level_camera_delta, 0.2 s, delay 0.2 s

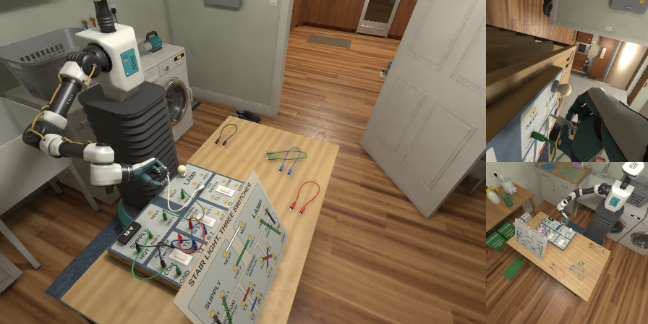R -255 726 686, 87 47 -14, 17 0 99, 1, tips 19 35 106, 18 57 108, 7 45 63, -10 44 55, -22 42 51. Base. Camera 830, 2 67 74, 100 -3 0

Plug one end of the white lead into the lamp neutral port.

R508529497493499501499t501508496i501493496m500500500r500500500l500500500 B500500500
